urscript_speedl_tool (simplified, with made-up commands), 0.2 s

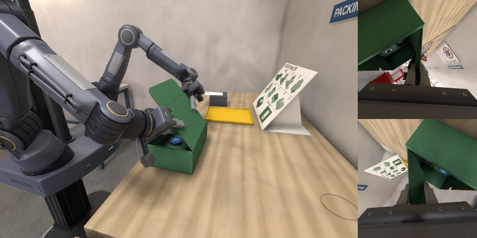R -15 223 470, 57 40 72, -75 62 25, 31. L 44 217 613, 0 40 -92, 74 -61 -27, 8. Base. Camera 359, -1 38 92, 100 2 0

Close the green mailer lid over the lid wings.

right: speedl(in_tool([0.001, 0.008, -0.109, 0.00, 0.00, 0.00]), a=5)
right: rq_move(162)
left: speedl(in_tool([0.003, -0.001, 0.000, 0.00, 0.00, 0.00]), a=5)
left: rq_move(255)
set_base([0.000, 0.000, 0.00])
